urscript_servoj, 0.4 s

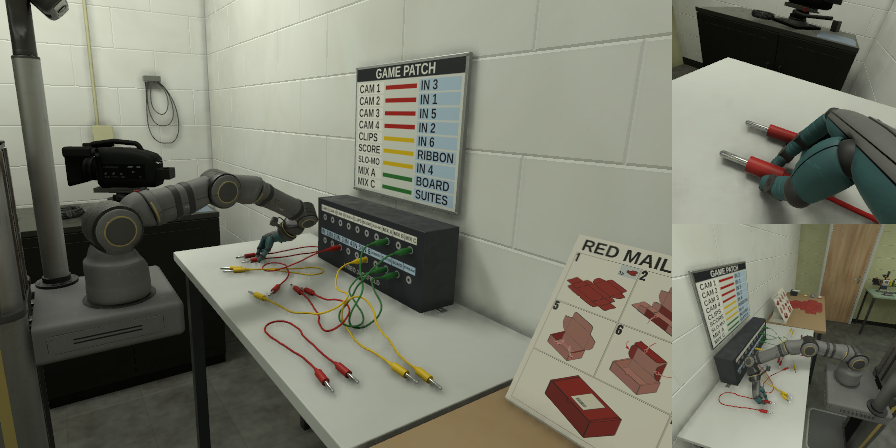R joints -11 70 5 48 39 85 -75, 481 237 12, -55 2 -83, 3 100 0, 3, tips 14 26 104, 14 48 105, 5 37 58. Torso joints 534. Base. Camera -21 -1065 459, 50 83 -24, 86 -51 1
servoj([-0.1923, 1.2204, 0.0957, 0.8311, 0.6883, 1.4811, -1.3005])
rq_move(245)
set_thumb([0.014, 0.026, 0.104])
set_index([0.014, 0.048, 0.105])
set_middle([0.005, 0.037, 0.058])
set_torso([0.534])
set_base([0.000, 0.000, 0.0000])

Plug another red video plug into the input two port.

servoj([-0.1435, 0.9693, 0.0916, 1.1678, 0.7822, 1.2694, -1.2034])
rq_move(255)
set_thumb([0.014, 0.037, 0.101])
set_index([0.015, 0.039, 0.102])
set_middle([0.005, 0.037, 0.055])
set_base([0.000, 0.000, -0.0001])
